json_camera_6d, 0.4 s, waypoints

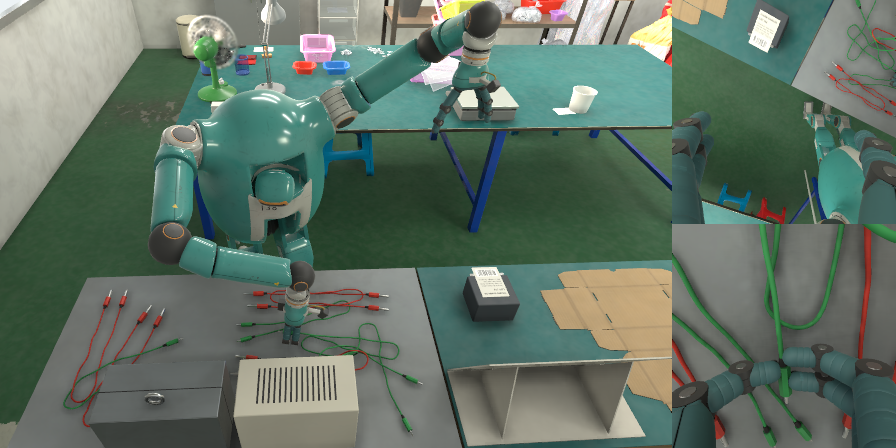R -117 298 1236, -13 75 65, -10 65 -76, 3, tips 0 -11 128, 12 7 130, -12 10 130. L 305 -251 1114, -2 76 65, -89 28 -35, 126, tips 0 75 145, 12 -74 147, -12 -74 147. Base. Camera 1052, 2 -76 -65
{"right": {"position": [-0.117, 0.298, 1.236], "rotation": [0.986, 0.168, 0.012, -0.101, 0.645, -0.757], "gripper": 0.003, "thumb": [0.000, -0.011, 0.128], "index": [0.012, 0.007, 0.130], "middle": [-0.012, 0.010, 0.130]}, "left": {"position": [0.305, -0.251, 1.114], "rotation": [0.447, 0.587, -0.674, -0.894, 0.278, -0.351], "gripper": 0.126, "thumb": [0.000, 0.075, 0.145], "index": [0.012, -0.074, 0.147], "middle": [-0.012, -0.074, 0.147]}, "base": [0.000, 0.000, 0.000]}

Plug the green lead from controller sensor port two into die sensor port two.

{"right": {"position": [-0.116, 0.283, 1.224], "rotation": [0.986, 0.168, 0.013, -0.100, 0.647, -0.756], "gripper": 0.000, "thumb": [0.000, 0.007, 0.116], "index": [0.012, -0.009, 0.121], "middle": [-0.012, -0.006, 0.121]}, "left": {"position": [0.305, -0.250, 1.114], "rotation": [0.447, 0.588, -0.674, -0.894, 0.278, -0.351], "gripper": 0.126, "thumb": [0.000, 0.075, 0.145], "index": [0.012, -0.074, 0.147], "middle": [-0.012, -0.074, 0.147]}, "base": [0.000, 0.000, 0.000]}
